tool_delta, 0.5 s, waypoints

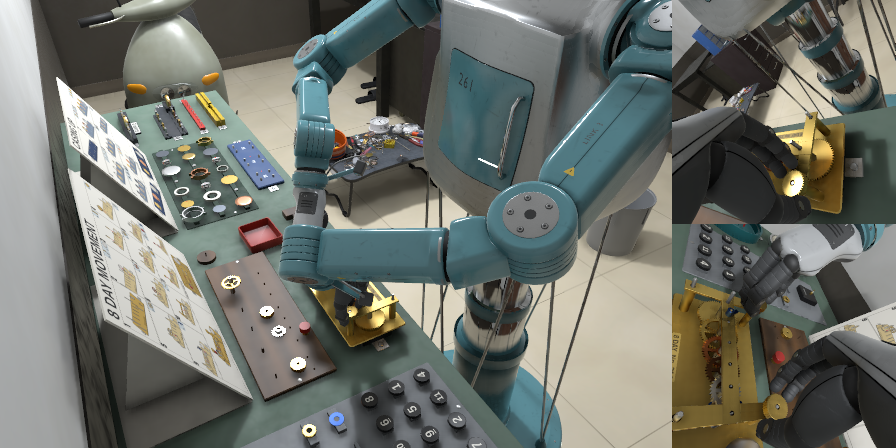R -65 635 759, 0 100 1, -22 1 -97, 29, tips 15 25 125, 24 68 125, 7 68 125. L -3 634 630, 0 100 1, -38 1 -92, 29, tips 15 -24 124, 23 -68 125, 6 -69 126. Base. Camera 717, -2 59 81, 100 4 0

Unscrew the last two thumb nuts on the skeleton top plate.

R498502499499501621500t500500500i500500500m500500500 L500500500500500620501t500500500i500501500m500499500
